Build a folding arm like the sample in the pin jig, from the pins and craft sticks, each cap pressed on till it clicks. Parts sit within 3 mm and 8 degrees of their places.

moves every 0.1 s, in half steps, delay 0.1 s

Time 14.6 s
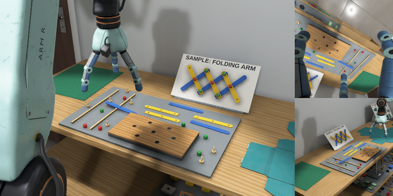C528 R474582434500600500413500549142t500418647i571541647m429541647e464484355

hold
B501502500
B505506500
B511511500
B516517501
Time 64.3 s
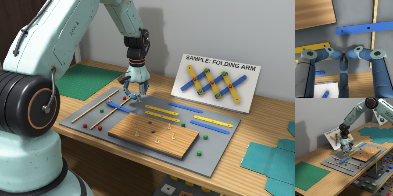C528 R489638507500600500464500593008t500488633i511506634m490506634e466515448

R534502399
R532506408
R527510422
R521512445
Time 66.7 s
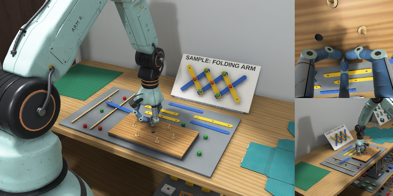C528 R500644477500600500464500593009t500487633i511506633m490507633e474508438

Rt500498500i502501500m497501500
hold
R500498500m499499500
R500494500
R500482500t500500499
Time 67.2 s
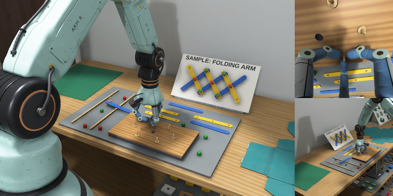C528 R500644477500600500464500593015t500484633i513508633m487508633e474508438

R495468504
R479456522500494500500
R461452544500488500500
R446464564500484500500
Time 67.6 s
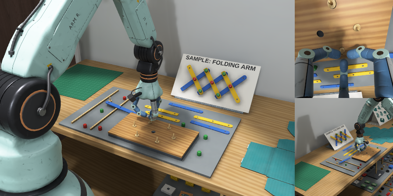C528 R498637478500600500463500593015t500485632i513508633m487508633e471504436

R436482574500480500500
R433494579501478502500
R433500579501478502500
R430506579500478500500
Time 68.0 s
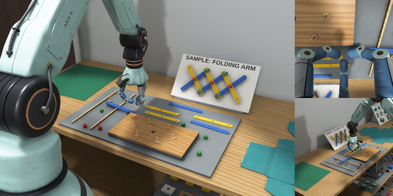C528 R485632494500600500450500587015t500484632i513508633m487508633e463505440

R430510579500480500500
R431514577501480502500
R434518575501480502500
R441520567501482502500
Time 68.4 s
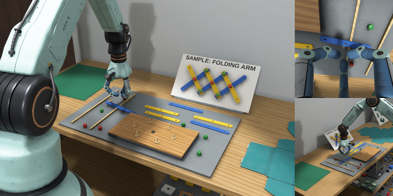C528 R469634511500600499437501577015t500484632i513508633m487508633e455512450

R451522557501484502500
R465520540503490500500
R479518522502494499500
R492510509
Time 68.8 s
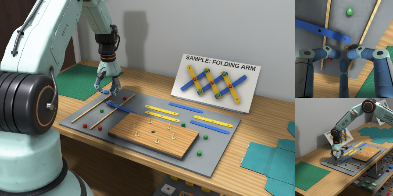C528 R458638524500600499428500570015t500484632i513508633m487508633e450522457

hold
R500500500501500502500
hold
hold
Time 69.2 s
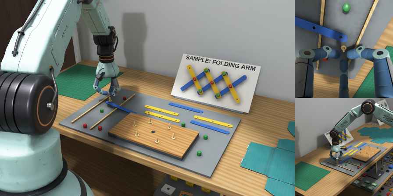C528 R457639525500600500427500568015t500484632i513508633m487508633e449523458

R502514499
R502528499
R501532502
R500526503
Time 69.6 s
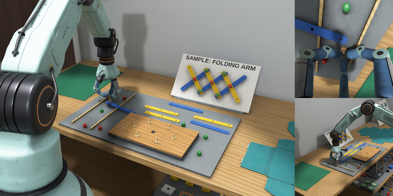C528 R457643525500600500427500568015t500484632i513508633m487508633e450525459

R500518500
R500510500
R500504500
hold
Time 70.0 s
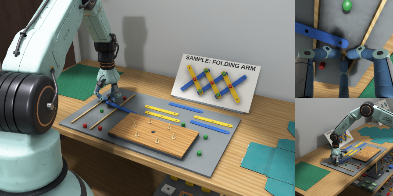C528 R457647525500600500427500568015t500484632i513508633m487508633e450528460

hold
Rt500505500i496497500m505497500
hold
Rt500505500i496497500m505497500
Rt500504500i495498500m505497499
